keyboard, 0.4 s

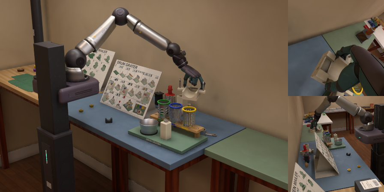R 266 658 2043, 0 100 1, 93 1 -37, 74, tips 16 3 125, 23 92 125, 6 92 125, -10 42 56, -22 42 51. Base. Camera 1759, 0 32 95, 100 0 0

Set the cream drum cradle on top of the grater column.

> a16 r20 s25 e16 x15
